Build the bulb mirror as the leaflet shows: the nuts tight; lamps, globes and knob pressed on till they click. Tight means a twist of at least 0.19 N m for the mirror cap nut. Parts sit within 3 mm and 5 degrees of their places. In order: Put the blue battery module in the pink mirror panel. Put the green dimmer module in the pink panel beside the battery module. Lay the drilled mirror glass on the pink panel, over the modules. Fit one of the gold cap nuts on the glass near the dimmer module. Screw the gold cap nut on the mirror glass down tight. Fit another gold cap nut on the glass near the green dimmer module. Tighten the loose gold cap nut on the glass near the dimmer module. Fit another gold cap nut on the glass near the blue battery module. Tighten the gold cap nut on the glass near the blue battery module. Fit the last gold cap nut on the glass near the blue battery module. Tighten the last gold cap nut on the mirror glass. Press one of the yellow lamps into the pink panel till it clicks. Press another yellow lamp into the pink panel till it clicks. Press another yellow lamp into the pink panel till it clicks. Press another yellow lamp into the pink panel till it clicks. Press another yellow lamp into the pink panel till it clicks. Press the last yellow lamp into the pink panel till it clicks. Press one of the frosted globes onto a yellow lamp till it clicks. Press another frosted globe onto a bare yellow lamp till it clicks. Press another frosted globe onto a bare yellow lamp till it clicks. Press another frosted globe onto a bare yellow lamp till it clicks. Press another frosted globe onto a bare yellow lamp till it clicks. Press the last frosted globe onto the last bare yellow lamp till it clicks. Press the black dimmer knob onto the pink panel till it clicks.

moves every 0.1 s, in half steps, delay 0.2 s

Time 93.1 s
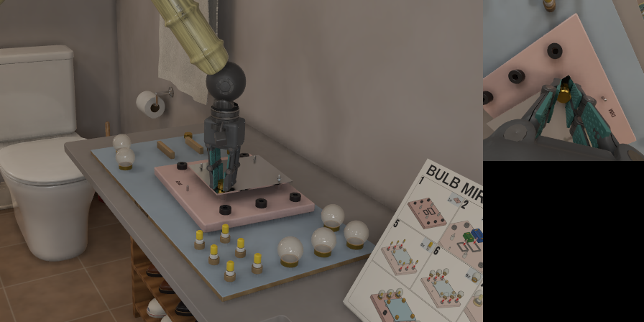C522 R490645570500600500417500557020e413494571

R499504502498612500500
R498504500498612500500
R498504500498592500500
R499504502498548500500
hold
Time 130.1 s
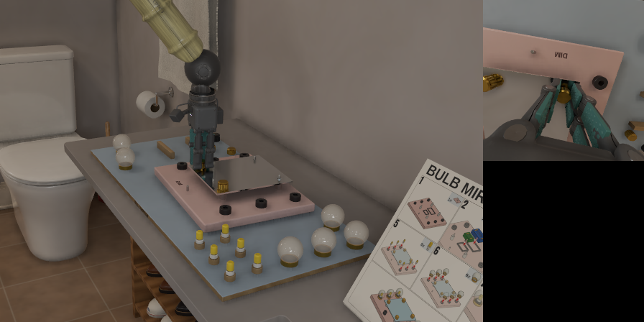C522 R476645599500600499469501595020e397497587

R498502500
hold
R501500496500496502500
R500500498500462502500
R500500498500418500500
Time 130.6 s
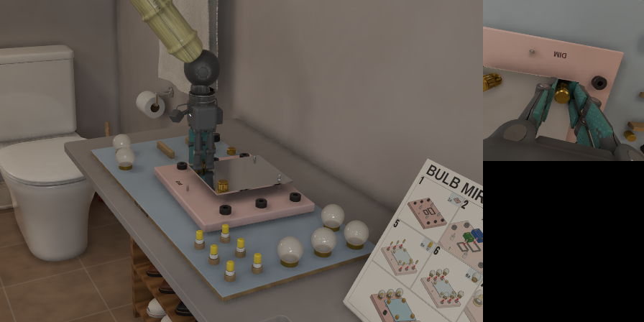C522 R476646600500600500467500594032e398497586

R500498500500392500500
R500498500500386500500e554476432
R500498500500388500500
R499498502500388500500
R499500502500388500500
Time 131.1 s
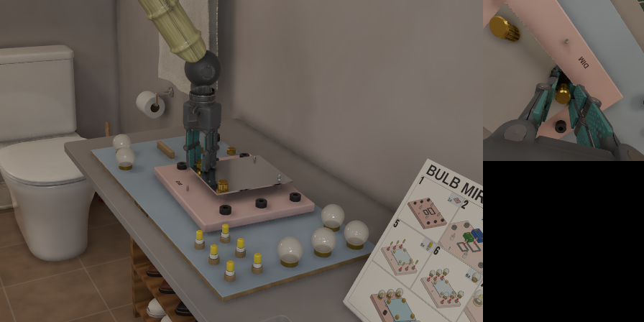C522 R476646599500600499405500532032e410492571

R500500502500386500500e555492429
R500500500500388500500
R500498498500390502500
R500498498500390502500
R500498500500388500500e555508427
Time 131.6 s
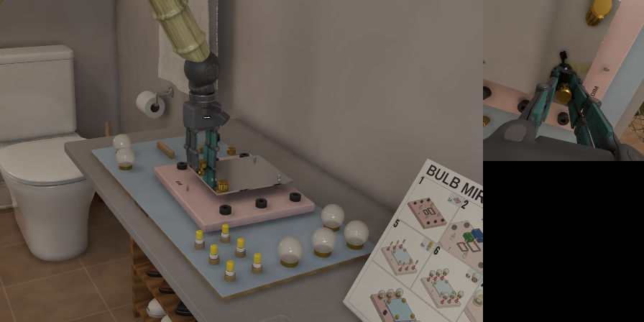C522 R476646600500600499425499434032e423490554

R500500500500388500500
R500500500500388500500
R500500500500388500500
R500498500500388500500
R500498500500388502500e554534425
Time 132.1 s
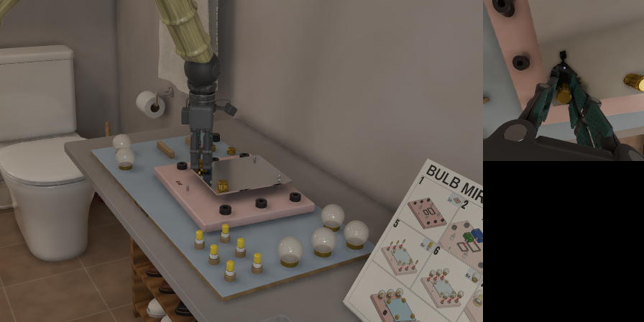C522 R476646600500600499520499402032e437494536

R500500500500388502500
R500500500500388500500e551540430
R500498500500390500500
R498500500500390500500
R500500500500388500500e540546445
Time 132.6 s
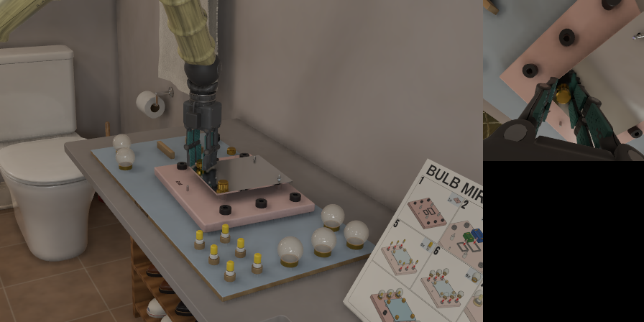C522 R476646600500600499595500468032e450503518

R500500498500388500500
R501500498500386500500
R498500500500386500500e531548458
R499498502500388500500
R500500500500392502500
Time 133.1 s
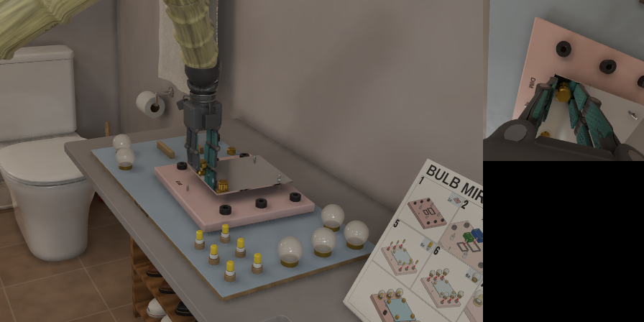C522 R476646599500600499574500567032e460516505

R500500500500392500500e523540468
R498500500500392500500
R498500500500392500500
R498500500500420500500e512528483
R498500500500464500500
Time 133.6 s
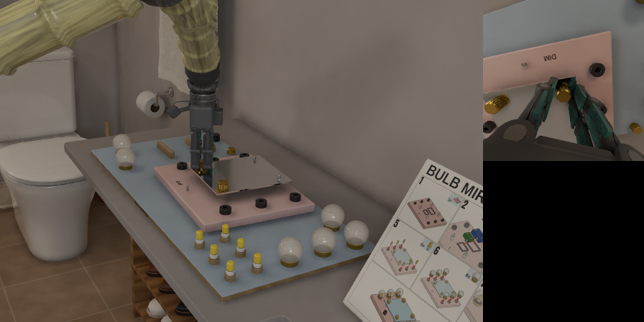C522 R476646599500600499493501600032e464524498

hold
R500498500500500500500
hold
hold
hold
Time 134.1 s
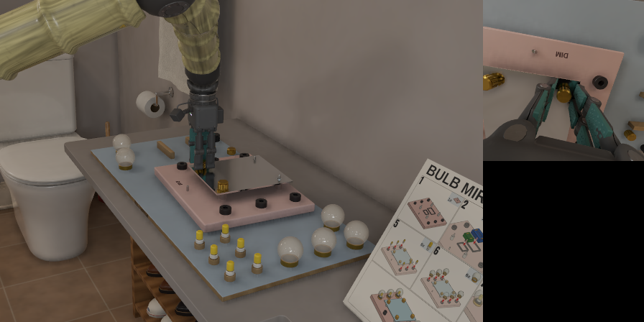C522 R476646599500600499468501595032e466527496

R499500502500500500481
hold
R500500500
hold
R500500500500510500500
R500500500500548500492
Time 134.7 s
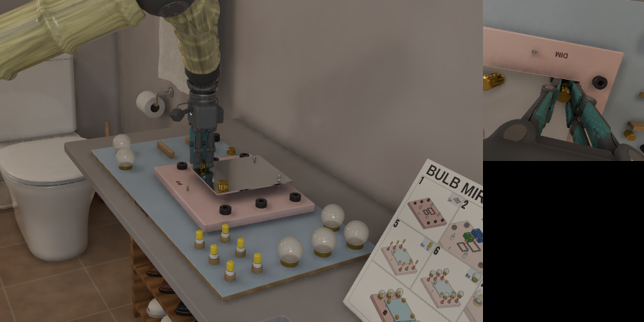C522 R476646600500600499467501595021e466528496

R502500500500588500500e487472515
R500500500500606500500
R500500500500608500500e481464525
R500500500500612500500
R500500500500612500500e477460532
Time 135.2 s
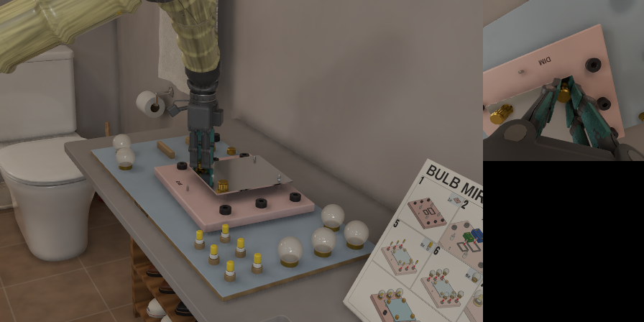C522 R476646599499600500539500592020e463521501

R500500502498612499500
R500500502498612500500e469456544
R500500502498614500500
R500500502500614500500e465456550
R500500502500612498500
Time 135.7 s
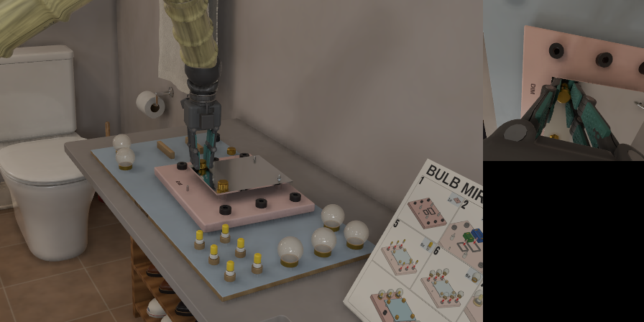C522 R476646599499600500599501512020e455509511

R499500502498612499500e459456559
R499500502498612500500
R499500502500612500500
R499500502500614500500
R499500502498612500500
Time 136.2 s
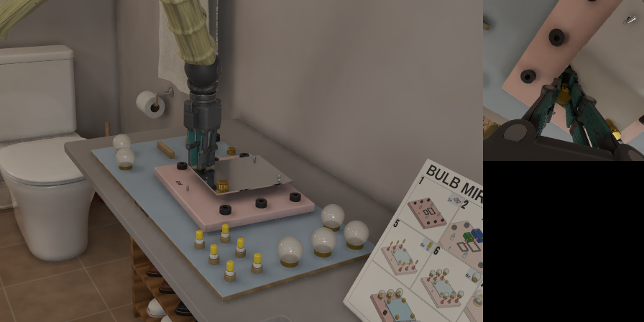C522 R476646599499600500560500420020e444498526

R499502502498612500500e447474572
R499502502498612499500
R499502502498612499500e447482572
R499502502498612500500
R499502502498612500500
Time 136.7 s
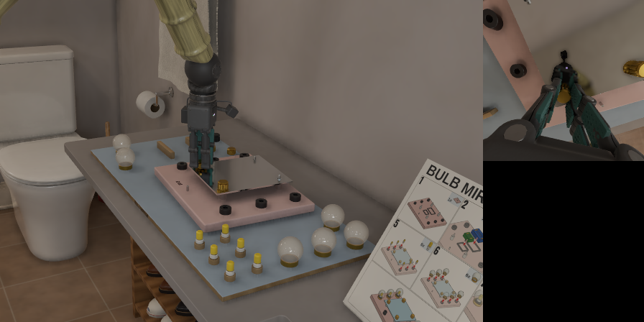C522 R476646599500600500461500408020e430491544

R499502502498614500500
R499502502498614500500e449500570
R499502502498612500500
R499502502498612500500
R497502503498610500500
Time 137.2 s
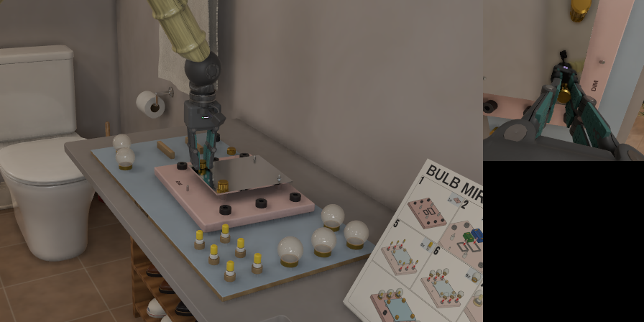C522 R476646599500600500402500478020e419490558

R497502503498612500500e449516570
R497504503498614500500
R497504503498614500500
R497504503498606500500
R497504503498568500500
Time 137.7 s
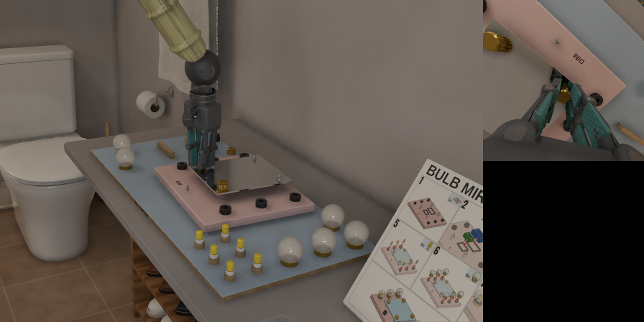C522 R476645599500600500441500580020e403494580

R497504503498526500500
R497504503500504500500
hold
hold
R497504503500498500512
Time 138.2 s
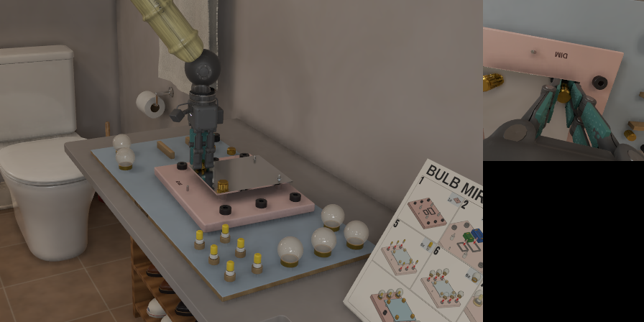C522 R476645599500600500468500595020e398497586

hold
hold
R500500498
R501498496500494500500
R500498498500458500500e526486469
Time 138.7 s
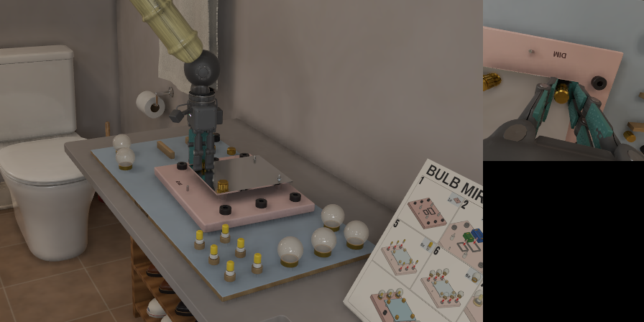C522 R476646600500600500468501595032e398497586

R500500500500416500500
R500500500500392500500
R500500500500386500500e554478432
R499498502500386500500
R499498502500388502500
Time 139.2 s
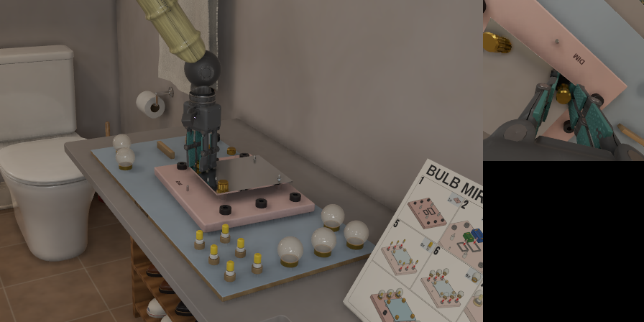C522 R476646599500600499413501549032e408492573

R498498500500388502500e553490430
R500498500500388500500
R500498500500388500500
R498498500500388500500e554502432
R500500500500390500500
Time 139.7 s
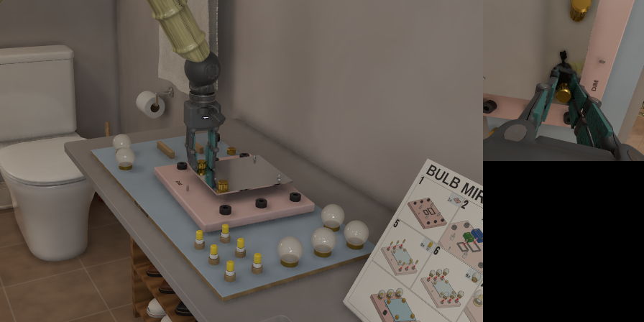C522 R476646600500600499414499448032e421490556

R502500500500388500500
R500500500500388500500
R498498500500390500500e555520427
R500500500500388502500
R501500498500388502500
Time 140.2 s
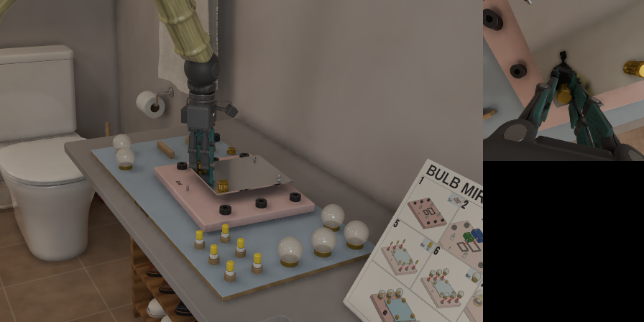C522 R476646600500600499502499400032e435493538

R500500500500388500500
R499498502500388500500e546536434
R498498500500388500500
R501500498500388500500e546544435
R500500500500388500500
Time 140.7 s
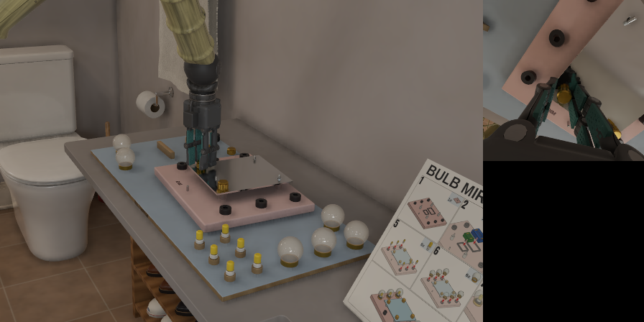C522 R476646600500600499582500443032e446500524

R500500500500388500500
R498500500500388500500e537548450
R498498500500388500500
R500500500500388502500
R500500502500388500500e528546461
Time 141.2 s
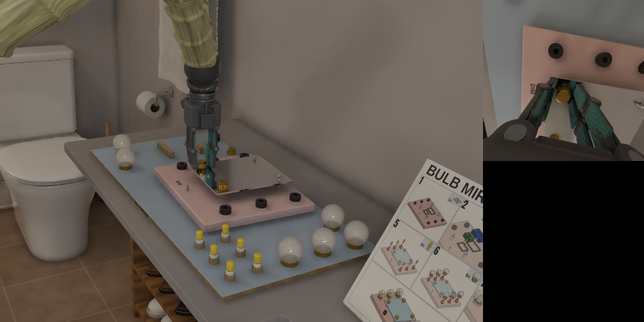C522 R476646599500600499586500551032e459514506

R498500500500390500500
R500500498500392500500
R500500500500392500500e518536473
R498500500500394500500
R500500500500424500500
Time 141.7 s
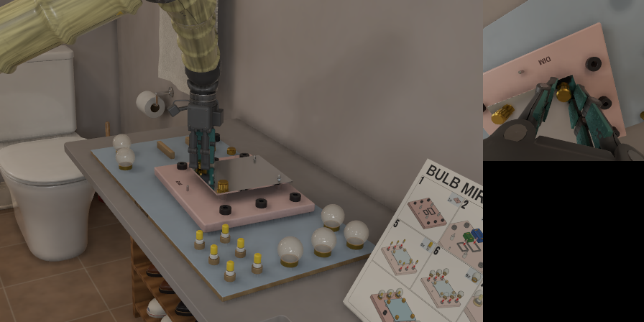C522 R476646600500600499501501600032e465525498

R500498500500466500500
R498500500
hold
R500500500500500500481
hold
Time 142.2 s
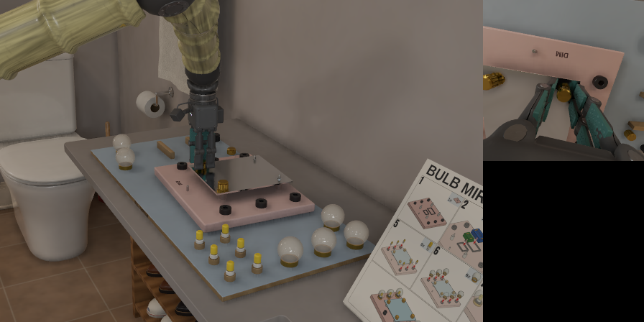C522 R476646600500600499468501595032e466527496

hold
hold
hold
hold
R500500500500502500500
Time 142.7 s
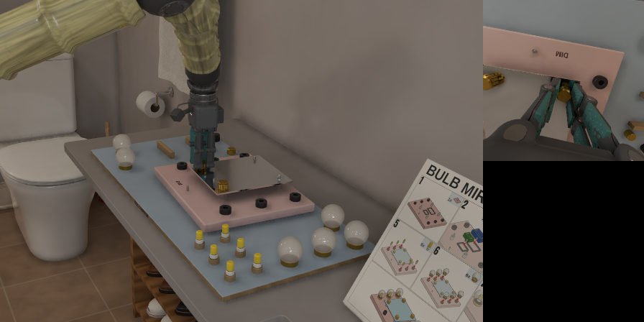C522 R476646600500600499467501595021e466527496

R502500500500532500500e498496500
R502500500500574500492
R502500500500600500500e486470518
R500500500500608500500
R500500500500608500500e480462527
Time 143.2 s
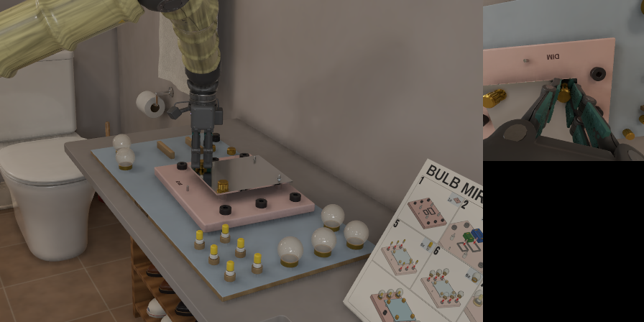C522 R476646600499600500512500599020e464524498

R500500500500608498500e478462530
R500500500498608499500
R500500502498606500500
R500500502500608500500e473458541
R500500502500608500500
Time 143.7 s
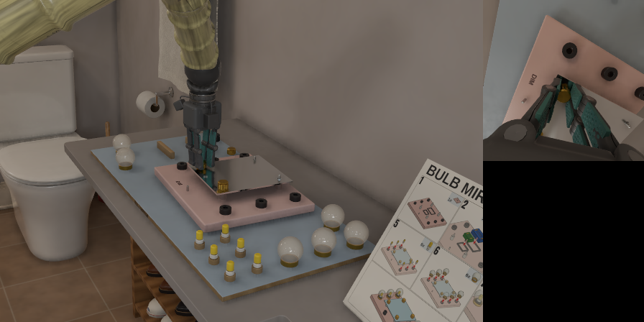C522 R476646599500600500590501544020e458514507

R500500502500608500500
R500500502498608500500e462458554
R499500502498606500500
R499500502498606500500e457460560
R499500502498608499500
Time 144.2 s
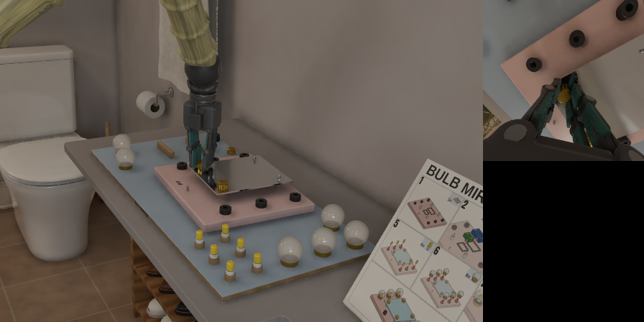C522 R476646599499600500586501449020e449503519

R499500502498608499500e452464565
R499500502500608498500
R499500502500606500500
R499500502498606500500
R499500502498606500500e450482567
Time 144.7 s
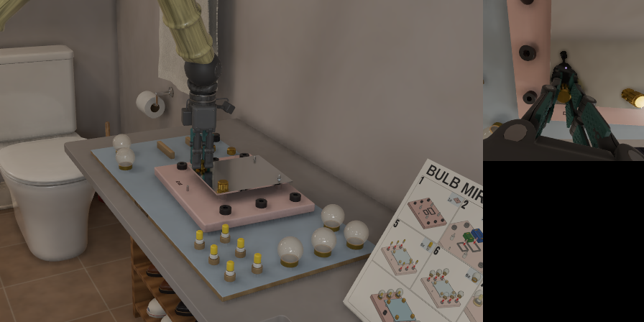C522 R476646599499600500503500400020e437494535

R499502502498606500500
R499502502498606499500
R499502502498606499500e450492567
R499502502498606500500
R499502502500606500500
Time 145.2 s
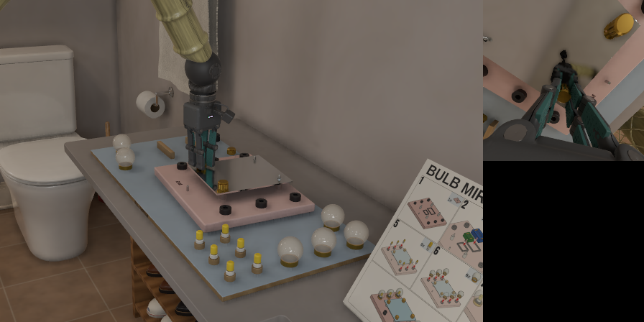C522 R476646599500600500424500435020e426490550

R499502502500606500500
R497502503498608500500
R497502503498606500500e450512567
R497502503498590500500
R497502503500566500500
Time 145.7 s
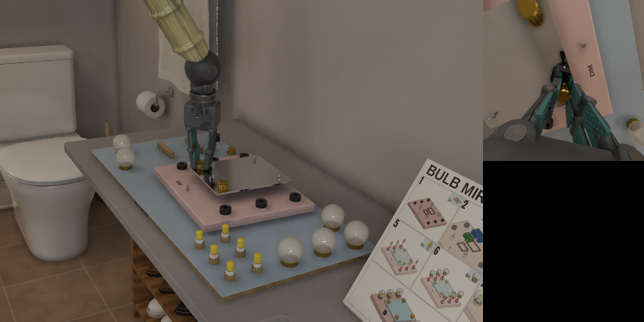C522 R476646599500600500404500528020e413490566

R497502503500546500500
R497502503500532500500
R497502503500520500500
hold
hold
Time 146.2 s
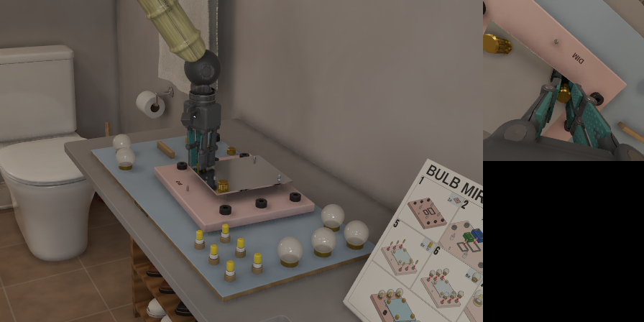C522 R476645599501600499428501570022e405493577

R497502503500518502500
R497502503500532502500
R497502503500534502500
R498502500500526500500
R498502500500518500500
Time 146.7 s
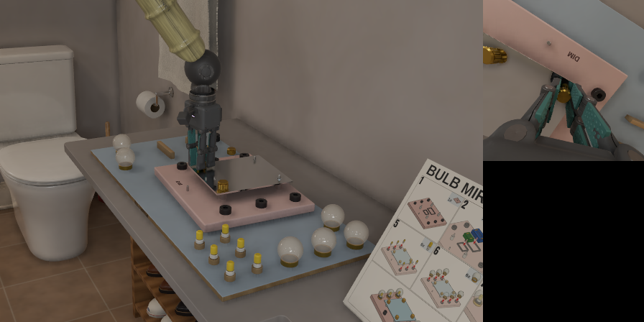C522 R476645599500600499441501581021e403494580

R497502503
R499502502
hold
R498502500500504500513
hold
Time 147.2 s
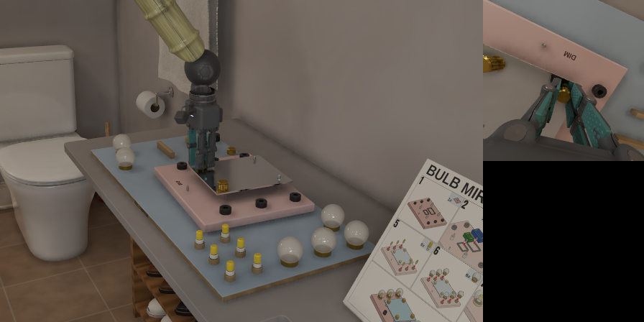C522 R476645599500600499446501584021e402495581

hold
R498500500
R498496500500500500506e502496493
R499478502
R501460504500494500500
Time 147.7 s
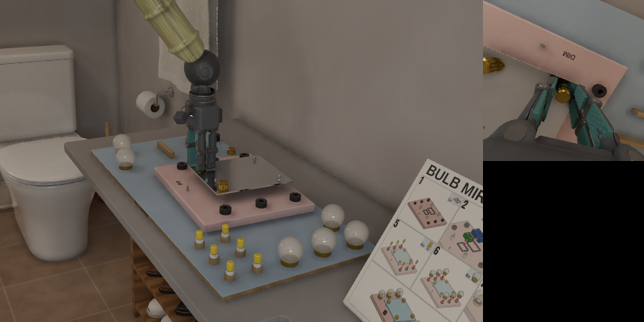C522 R476646600500600499447501585041e402494581

R500456518500474500500
R500466535500452500500
R504488552500426500500
R506504568500404500500
R506514575500396500500e555516479
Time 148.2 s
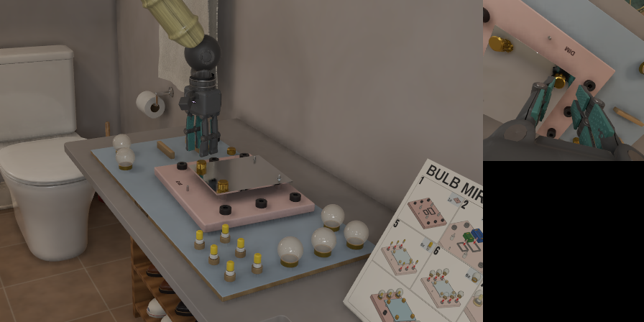C522 R476637607500600499421501562040e401490577

R504516579500392500500e558520478
R504516577500392500500
R504514575500394502500
R504514575500394502500
R504514577502394500500e558538486
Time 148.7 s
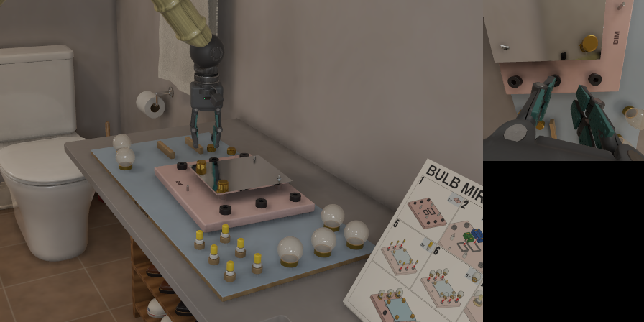C522 R478642627500600498405499468040e415497573

R504514575502394500500
R506514575502394500500
R504514575502394500500
R504516575502394501500
R504514567500404502500e549558501
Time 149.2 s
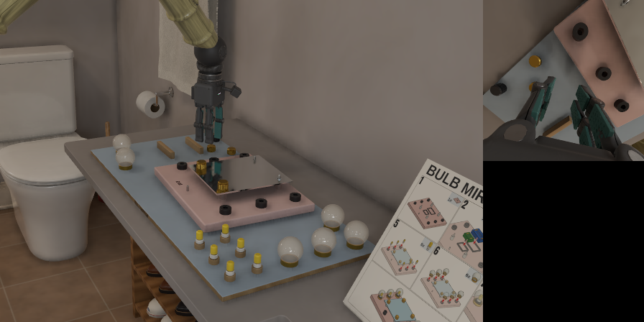C522 R479646648500600499476499403040e429509572

R503516557502418500500e540554503
R503520538502446500500e524540507
R500522518502474500500e512526507
R499514506e507512502
hold
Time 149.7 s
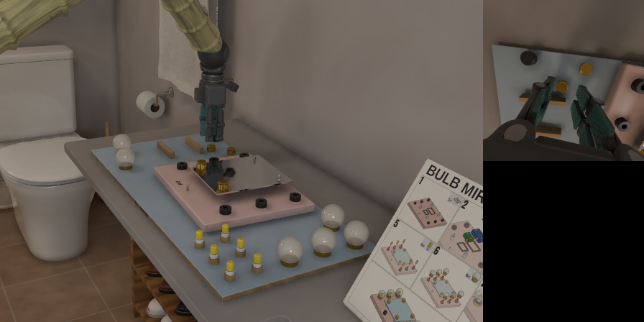C522 R480651660500600499537499407040e438521573

hold
R498498499500500500500
hold
R500500500
hold
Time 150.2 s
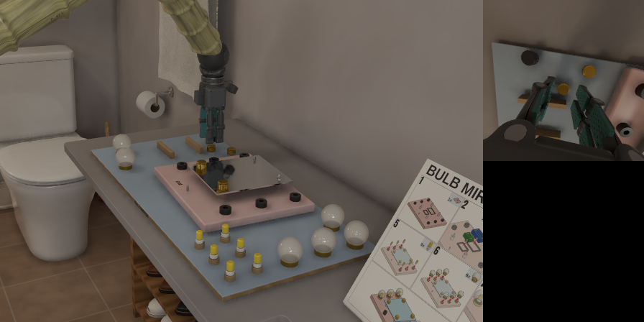C522 R480651660500600500537500407040e438522573

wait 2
R498516500
R499530502
R500536502
R502528501
R500514500
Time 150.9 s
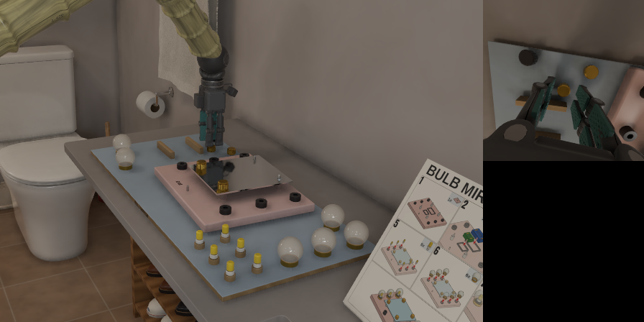C522 R480655661500600499537500407040e439524574

R498504499500500500473
hold
R500500500
hold
R500498500
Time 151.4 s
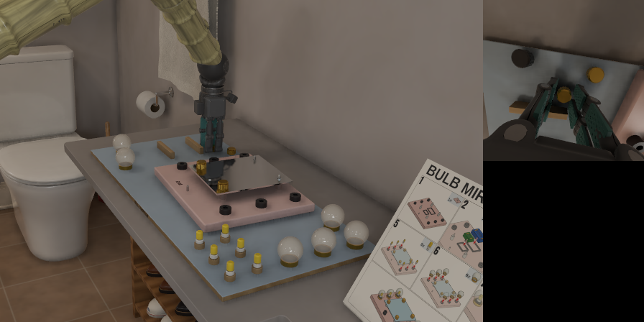C522 R480659661500600499537499407021e439526575

R500482498500496498500
R503464495500486498490
R510458483500462500500
R520466471500434502500e538494444
R526480463500412502500e550506433
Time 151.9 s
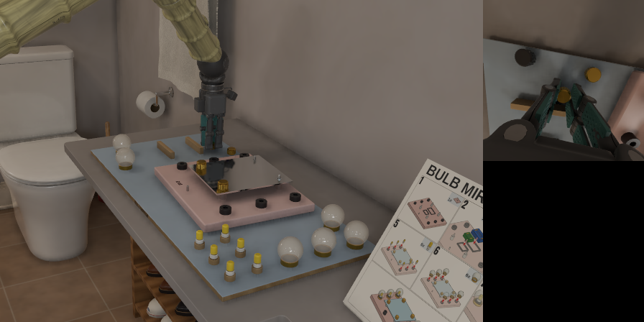C522 R480654660501600499545499411021e440523572

R528486461500402500500e551512430
R527486459500398500500e551516430
R527484457500396500500e547516429
R529486456500396500500e543518432
R531486456500396500500e541520431
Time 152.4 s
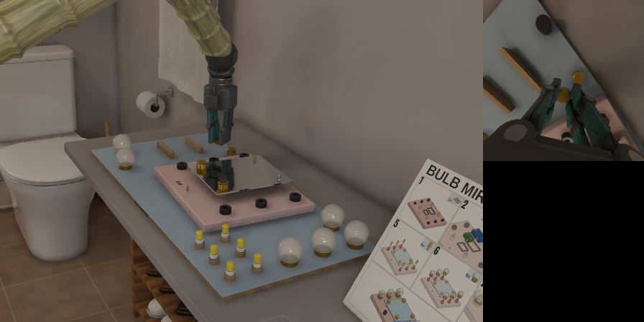C522 R487649650500600499597500474021e453526553

R531484456500396500500e540522433
R529486456500396500500e536524434
R529488456500396500500e532526437
R527488457500396500500e529526440
R527486459500396500500e525524441
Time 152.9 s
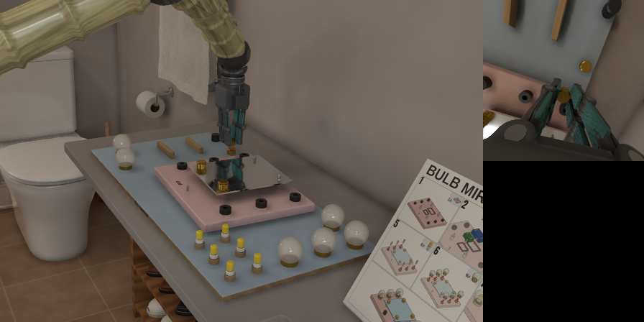C522 R495645638500600500576501565021e463531535

R527484459500396500500e523524443
R527486459500398500500e522526445
R526486461500400500500e518524448
R526488461500400498500e515522451
R526486461500402498500e514520454
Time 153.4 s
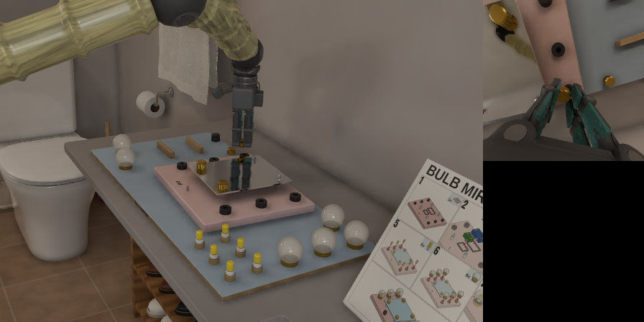C522 R503642627500600499491500600021e469538520

R524488463500410500500e513522458
R521492468500422500500
R514504480500446500500
R506514490498472500500
R500514498
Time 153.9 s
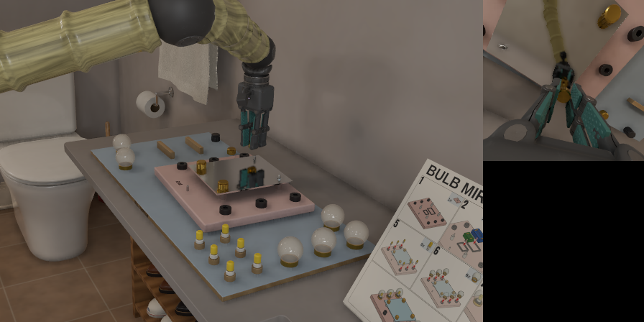C522 R509639617500600500421500562021e472543509

R500506498
R500498498
hold
R499498502
hold
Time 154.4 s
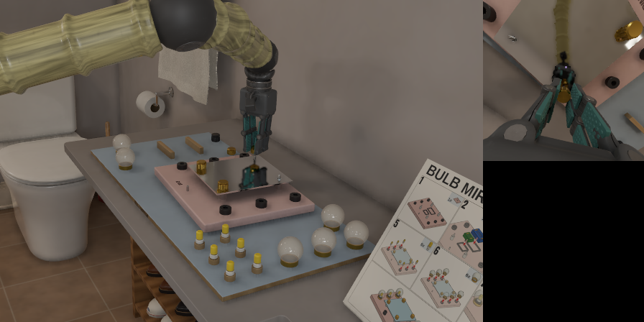C522 R510641616500600499417500556021e472544509

hold
hold
R498504500500498500500
R498510500
R498514500
R498514500
